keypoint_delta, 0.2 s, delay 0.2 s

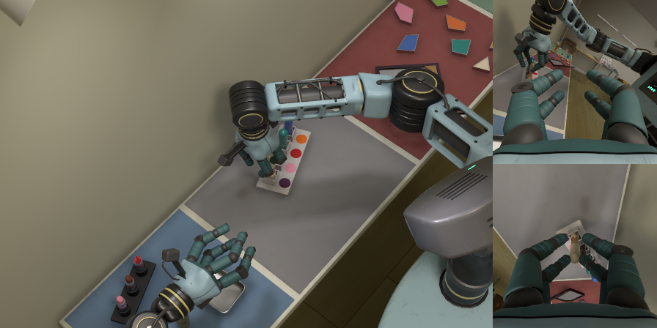R -20 1394 883, 9 99 8, -68 0 73, 20, tips 19 -18 131, 19 18 131, -19 13 130, -19 -14 130. L -66 1276 641, 67 0 74, 64 -50 -58, 32, tips 19 24 131, 19 -24 131, -19 -24 131, -19 24 131. Base. Camera 2288, -3 85 53, 100 4 0

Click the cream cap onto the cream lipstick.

R513522513477502483483502477t500500500i500499500m500485493r500515493 L501500501502498497496502502i500500500m500500500r500499500
